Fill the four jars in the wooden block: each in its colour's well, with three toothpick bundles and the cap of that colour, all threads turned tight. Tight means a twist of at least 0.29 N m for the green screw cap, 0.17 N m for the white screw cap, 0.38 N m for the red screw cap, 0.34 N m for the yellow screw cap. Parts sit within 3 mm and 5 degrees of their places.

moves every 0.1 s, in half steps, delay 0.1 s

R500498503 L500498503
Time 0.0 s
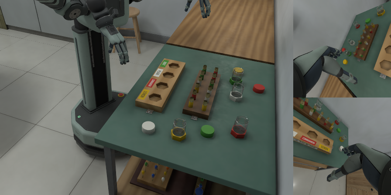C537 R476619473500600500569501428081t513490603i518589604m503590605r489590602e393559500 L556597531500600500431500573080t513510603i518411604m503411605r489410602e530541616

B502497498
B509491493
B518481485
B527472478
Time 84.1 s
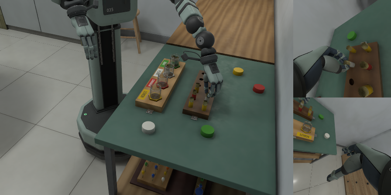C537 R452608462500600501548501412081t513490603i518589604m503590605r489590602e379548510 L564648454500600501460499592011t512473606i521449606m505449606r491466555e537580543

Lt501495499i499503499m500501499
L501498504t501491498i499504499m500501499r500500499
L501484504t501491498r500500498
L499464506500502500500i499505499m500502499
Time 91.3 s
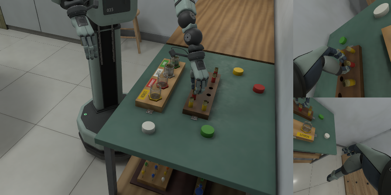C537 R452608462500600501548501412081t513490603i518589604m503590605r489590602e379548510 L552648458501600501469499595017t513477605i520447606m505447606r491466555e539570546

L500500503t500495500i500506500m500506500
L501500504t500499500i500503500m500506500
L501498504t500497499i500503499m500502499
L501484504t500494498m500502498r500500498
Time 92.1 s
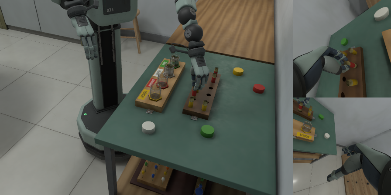C537 R452608462500600501548501412081t513490603i518589604m503590605r489590602e379548510 L551640459501600501471499596010t513474604i520451606m505452605r491466553e540563549

L441428538501554502500
L422446550501572502500
L410468556501584502500
L407488559501586502500t501495499r500499499
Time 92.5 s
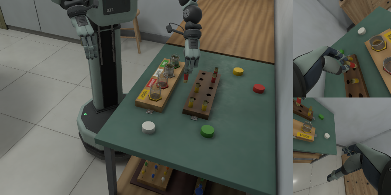C537 R452608462500600501548501412081t513490603i518589604m503590605r489590602e379548510 L538627467501600502513498599010t513474604i520451606m505452605r491466552e544552558

L413500557500582503500
L433506544500562503500
L457504529500540500500
L479502515500520500500
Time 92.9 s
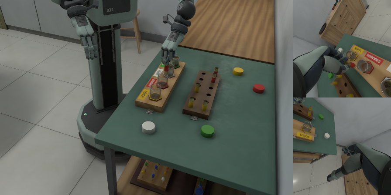C537 R452608462500600501548501412081t513490603i518589604m503590605r489590602e379548510 L522627476501600501560499580010t513474605i520451606m505452605r491465551e545550560

hold
hold
hold
hold
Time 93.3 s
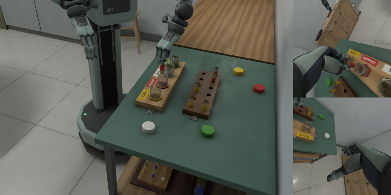C537 R452608462500600501548501412081t513490603i518589604m503590605r489590602e379548510 L520627477501600501565499576010t513474605i520451606m505452605r491465551e545551560

hold
L500508503
L500520503
L500532503
L500540503
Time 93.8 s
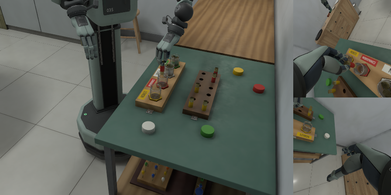C537 R452608462500600501548501412081t513490603i518589604m503590605r489590602e379548510 L520630477501600501565499576010t513474605i520451606m505452605r491465551e545552559

L501544504498500504500
L505542506494500509500
L509534508491500512500
L508522507491500512500
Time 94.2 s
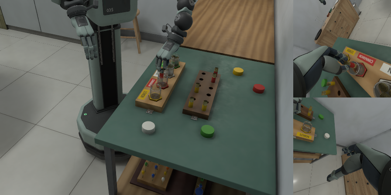C537 R452608462500600501548501412081t513490603i518589604m503590605r489590602e379548510 L520639478497600499565503576010t513474605i520451606m505452605r491465551e549558558

L504510505493500508500
hold
hold
L500498503
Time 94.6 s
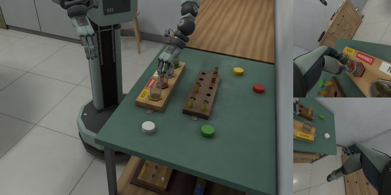C537 R452608462500600501548501412081t513490603i518589604m503590605r489590602e379548510 L521641478492600495564509576010t513474605i520451606m505452605r491465551e552560559

Lt501496499m500501500
Lt500499500i500501500
L500498503t500501500i500499500m500499500
hold
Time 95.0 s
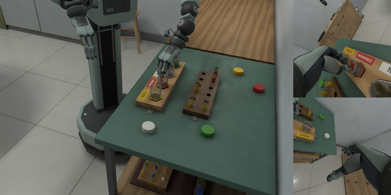C537 R452608462500600501548501412081t513490603i518589604m503590605r489590602e379548510 L521641478492600495564509576011t513475605i520450606m505451606r491465551e552560559

Lt500501500i500499500m500499500
Lt500501500i500499500m500499500
Lt500503500i500497500m500497500
L500496503t500506500i500492500m500492500r500501502
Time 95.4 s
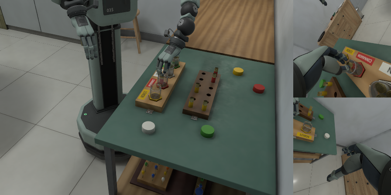C537 R452608462500600501548501412081t513490603i518589604m503590605r489590602e379548510 L520641478492600495564509576014t513476605i520449606m505450606r491465551e551560559

L500490503t500509500i500489500m500489500r500501503
L502476503500498500500t500506500m500491500r500501503
L509466506502494499500t500502500r500500502
L536472516503478500500e517482527
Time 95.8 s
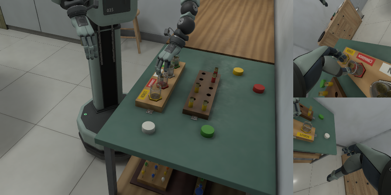C537 R452608462500600501548501412081t513490603i518589604m503590605r489590602e379548510 L521638478493600495564508577032t513484605i520438606m505439605r491466554e551557561

L570488528504460499500r500500501e532484541
L602502541506442498500
L620508548506430498500
L627510551506426498500
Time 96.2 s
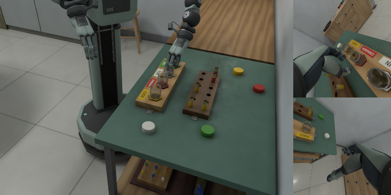C537 R452608462500600501548501412081t513490603i518589604m503590605r489590602e379548510 L537636484495600497536505593033t513484605i520438606m505438606r491466555e558553571

L628510550508426497500
L628510550508426497500
L626510549505426496500
L616510546504430495500e512506516
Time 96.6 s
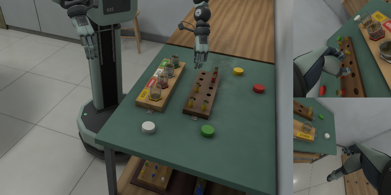C537 R452608462500600501548501412081t513490603i518589604m503590605r489590602e379548510 L564638495497600499482500598033t513484605i520438606m505438606r491466555e563551580

L602512541504438495500
L567522527502458496500
L532528513502480499500
L509520506502494499500
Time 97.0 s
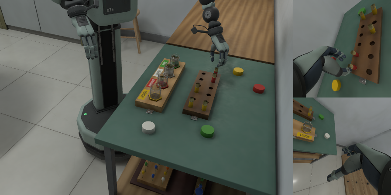C537 R452608462500600501548501412081t513490603i518589604m503590605r489590602e380548510 L582642502500600501447499585033t513484605i520438606m505438606r491466555e564554580

hold
hold
hold
hold
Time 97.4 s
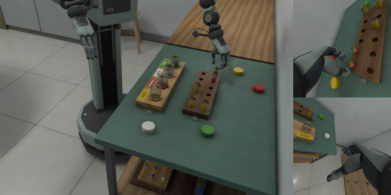C537 R452608462500600500548501412081t513490603i518589604m503590605r489590602e380548510 L583644502500600501445499584033t513484605i520438606m505438606r491466555e564554580

hold
L500500500
hold
L498500501
hold
L498498501
hold
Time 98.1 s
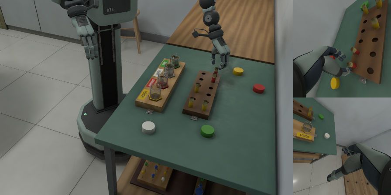C537 R452608462500600501548501412081t513490603i518589604m503590605r489590602e379548510 L583644502500600501446499584033t513484605i520438606m505438606r491466555e564554579

L498502501t500496500i500506500m500504500
L500508503498500501500t500494500i500508500m500506500
L500514503t500494500i500508500
L500516503t500495500i500508499m500506500
L500512503t500495500i500508499m500506500
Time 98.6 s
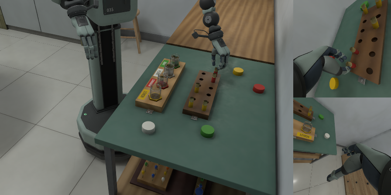C537 R452608462500600501548501412081t513490603i518589604m503590605r489590602e379548510 L583646502500600501446499584020t513478605i520446606m505444606r491466555e565556579

L500508503t500495500i500507500m500506500
L500504503t500495500i500505500m500506500
L500504503t500499500i499506500
Lt500495499i499502499m500502499
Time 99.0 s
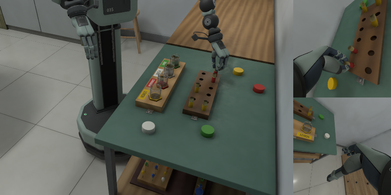C537 R452608462500600501548501412081t513490603i518589604m503590605r489590602e379548510 L583648502500600501446499584010t513474605i521453606m506450606r491466555e565556578

Lt500494498r500500498
L500490500
L498470501r500500497
L489446498i499502499m500503498
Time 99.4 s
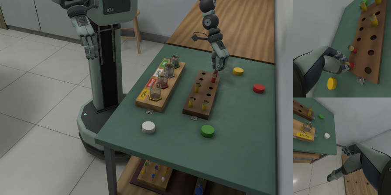C537 R453608462500600501548501412081t513490603i518589604m503590605r489590602e380548510 L583646502500600501446499584010t513474605i520453606m506449606r491466553e565555579

L474432495500504500500
L445432483500508500500
L414442471500514500500
L390456462500518500500r500499499
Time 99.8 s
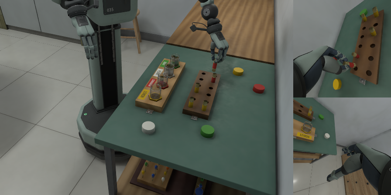C537 R452608462500600500548501412081t513490603i518589604m503590605r489590602e380548510 L575634499500600501449499586010t513474605i520453605m506449605r491466552e559547579

L379468457500520500500e456480463
L376478457500520500500e454488457
L376486460500520500500e450492452
L376490460500520500500
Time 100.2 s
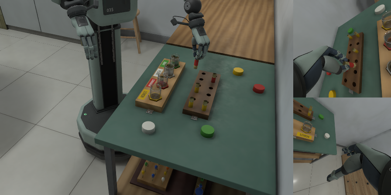C537 R452608462500600501548501412081t513490603i518589604m503590605r489590602e380548510 L550628490500600501462499592010t513474605i520453605m506449605r491465551e549543571

L379492460500520500500
L398494466498518501500
L428494476498514501500
L460496490
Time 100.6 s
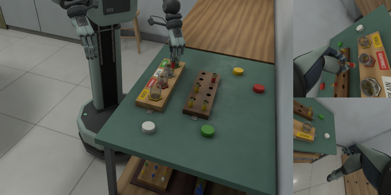C537 R452608462500600501548501412081t513490603i518589604m503590605r489590602e380548510 L527627482500600501475499597010t513474605i520453605m506449605r491465551e538543563

L486496498
hold
hold
hold
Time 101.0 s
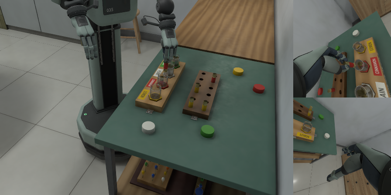C537 R452608462500600501548501412081t513490603i518589604m503590605r489590602e380548510 L523627480500600500476500597010t513474605i520453605m506449605r491465551e537542562

L500500503
L500502503502500499500
L498510501508500494500
L497522500513500491500
L497534500510500493500
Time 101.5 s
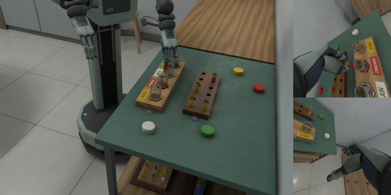C537 R452608462500600501548501412081t513490603i518589604m503590605r489590602e380548510 L523628480503600504476497597010t513474605i520453605m506449605r491465551e534543559

L498540501
L502536503
L504532505
L502526503
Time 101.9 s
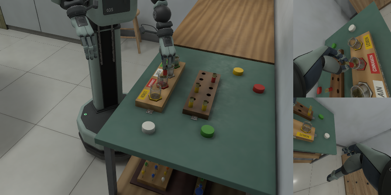C537 R452608462500600501548501412081t513490603i518589604m503590605r489590602e380548510 L523636480505600507476494597010t513474605i520453605m506449605r491465551e533547556

L500524503
L497514500
L493506498
L493500498
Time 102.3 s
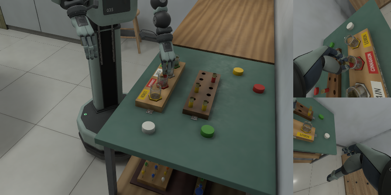C537 R452608462500600501548501412081t513490603i518589604m503590605r489590602e380548510 L523640480505600507476494597010t513474605i520453605m506449605r491465551e533549554

L494498499
hold
hold
L498496504503500500500
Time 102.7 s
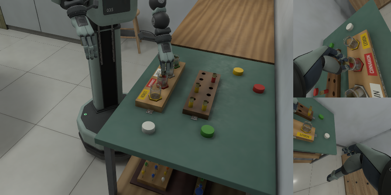C537 R452608462500600501548501412081t513490603i518589604m503590605r489590602e380548510 L522640479505600507476494597010t513474605i520453605m506449605r491465551e532549554

L498494507504500502500
L496496508505500504500
L497502510505500504500
hold
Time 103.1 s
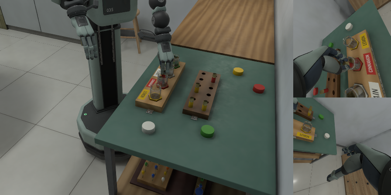C537 R452608462500600501548501412081t513490603i518589604m503590605r489590602e380548510 L521640480503599511476490597010t513474605i520453605m506449605r491465551e532549554

hold
hold
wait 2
L501498504
hold
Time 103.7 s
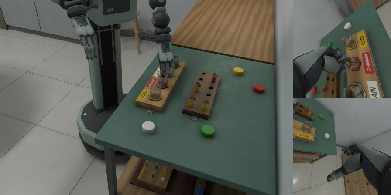C537 R452608462500600501548501412081t513490603i518589604m503590605r489590602e380548510 L521640480503599511476490597010t513474605i520453605m506449605r491465551e532549554

hold
hold
L502498503502500499500t500497500i500501500m500501500
L504498502503500500500t501500500i500501500m500501500
Lt500501500i500499500m500499500
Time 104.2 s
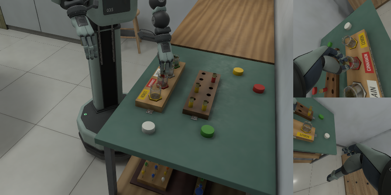C537 R452608462500600501548501412081t513490603i518589604m503590605r489590602e380548510 L521640481503599512476489596011t513474605i520452606m506449606r491465551e532549554

hold
Lt500501500i500498500m500498500
Li500498500
L501496502t500504500i500495500m500495500
